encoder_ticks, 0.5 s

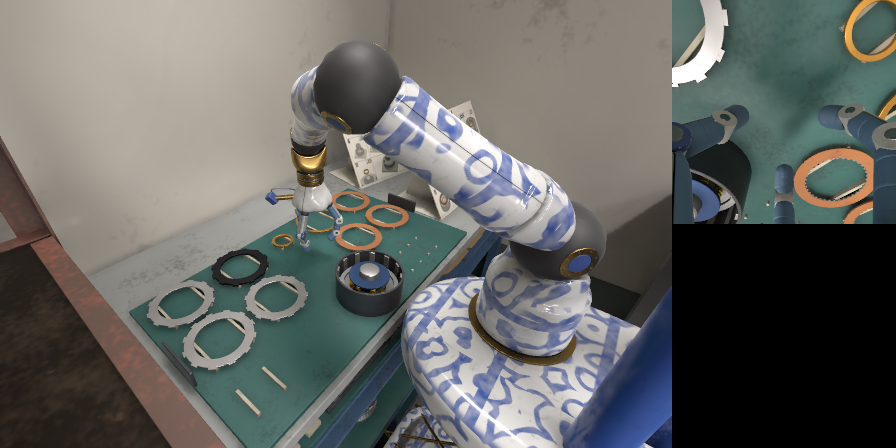R joints -44 52 -62 103 53 60 33, 523 9 88, -1 0 -100, 31 -95 0, 65, tips 0 -41 147, 35 20 146, -34 20 146. Torso joints 509. Base. Camera 40 482 562, 55 -63 -54, -76 -65 -1
1547,2637,1348,3222,2648,2731,2429,65,0,-41,147,35,20,146,-34,20,146,509,0,0,2048

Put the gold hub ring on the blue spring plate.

1701,2762,1423,2908,2641,2814,2413,66,0,-41,147,35,20,146,-36,21,146,509,0,0,2048
